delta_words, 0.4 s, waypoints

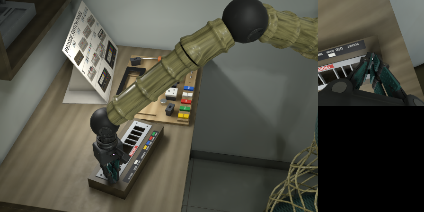R -155 1022 841, 0 100 -1, -82 -1 -57, 8. Base. Camera 1868, 0 65 76, 100 0 0

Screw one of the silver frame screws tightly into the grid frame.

R down 1 near 1 open 15
